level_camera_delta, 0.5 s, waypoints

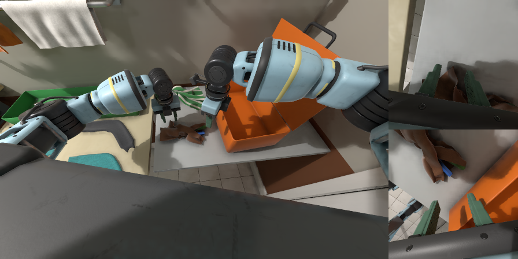R 67 388 298, 1 100 1, 45 -1 89, 50. L -116 494 378, 0 100 0, 97 0 22, 43. Base. Head 9 57. Camera 1307, 0 84 54, 100 0 0

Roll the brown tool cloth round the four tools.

R499500500500500501500 L500516497 B500500500 E500500
